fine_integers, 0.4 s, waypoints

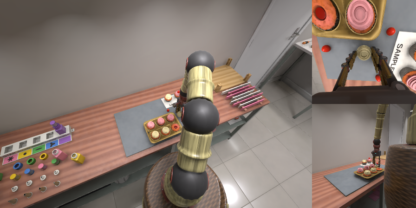R 422 -419 34, 0 0 -100, 99 -14 0, 52. Camera 36 139 1045, 47 -36 -81, -61 -79 0
42163,-41899,3426,23695,20610,-18,5173

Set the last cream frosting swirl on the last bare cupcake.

41671,-41034,7852,23615,20729,-23,5092
